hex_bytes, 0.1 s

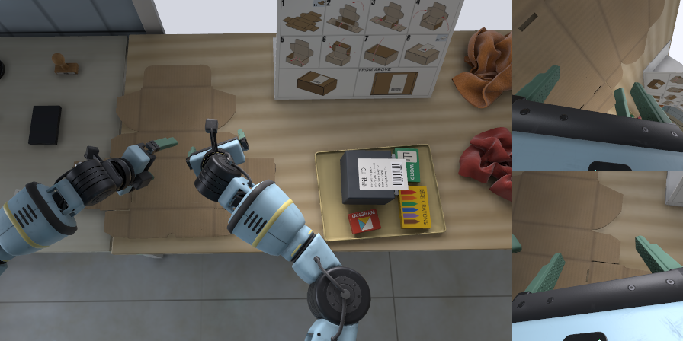R -95 933 328, -9 78 62, 94 -14 32, 110. L -232 940 288, 43 78 46, 57 -63 52, 110. Base. Camera 1023, 0 96 27, 100 0 0

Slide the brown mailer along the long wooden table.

7B581E7E47EC761906000800800800800800800000800800800
